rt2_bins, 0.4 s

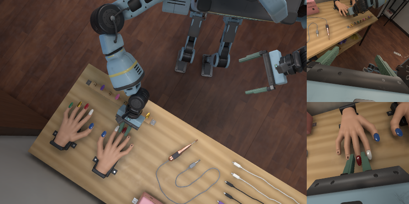R 673 -385 44, 64 -27 -72, -38 -93 1, 20. L 405 49 269, 21 -72 -66, -95 -31 4, 110. Camera 684 -252 1069, -16 -2 -99, -16 99 0

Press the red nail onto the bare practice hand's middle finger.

0 127 128 137 128 128 128 208 128 128 128 128 128 128 0
